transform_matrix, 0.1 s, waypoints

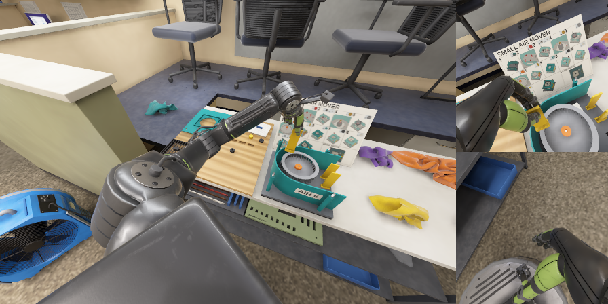R 141 -259 500, 16 70 -69, 54 -65 -53, 96, tips 15 -12 123, 21 106 124, 4 106 125, -13 107 122, -28 104 102. L 600 258 1029, 14 -31 -94, -88 -47 2, 2, tips 15 -38 124, 24 -54 125, 6 -54 125, -10 -42 56, -21 -42 51. Base. Head 50 47. Camera 72 62 1425, 44 53 -73, 77 -64 0
right matrix: 0.823 0.544 0.162 0.141 0.292 -0.650 0.701 -0.259 0.487 -0.530 -0.694 0.500; gripper: 0.096; thumb: 0.015 -0.012 0.123; index: 0.021 0.106 0.124; middle: 0.004 0.106 0.125; ring: -0.013 0.107 0.122; little: -0.028 0.104 0.102
left matrix: 0.445 -0.884 0.144 0.600 -0.829 -0.468 -0.305 0.258 0.337 0.017 -0.941 1.029; gripper: 0.002; thumb: 0.015 -0.038 0.124; index: 0.024 -0.054 0.125; middle: 0.006 -0.054 0.125; ring: -0.010 -0.042 0.056; little: -0.021 -0.042 0.051
base: 0.000 0.000 0.000
head: 0.877 0.813

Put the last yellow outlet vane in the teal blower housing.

right matrix: 0.822 0.545 0.163 0.141 0.292 -0.650 0.701 -0.260 0.489 -0.529 -0.694 0.500
left matrix: 0.461 -0.866 0.193 0.614 -0.816 -0.499 -0.292 0.181 0.350 -0.023 -0.937 1.029; gripper: 0.001; thumb: 0.016 -0.047 0.121; index: 0.023 -0.049 0.123; middle: 0.005 -0.050 0.123; ring: -0.010 -0.041 0.057
head: 0.866 0.812
